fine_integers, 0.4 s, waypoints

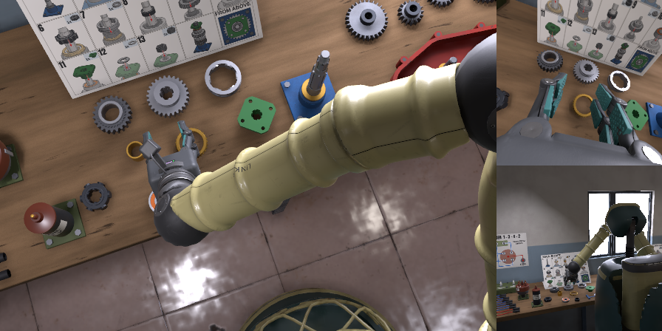R 649 151 866, 70 0 -71, 0 -100 1, 54. Base. Camera 377 84 1822, 19 -6 -98, -32 -95 0
64892,15074,86611,28983,93,11938,5369,0,0,0

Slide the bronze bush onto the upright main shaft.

67203,22628,85649,29025,140,12006,5370,-3,2,0
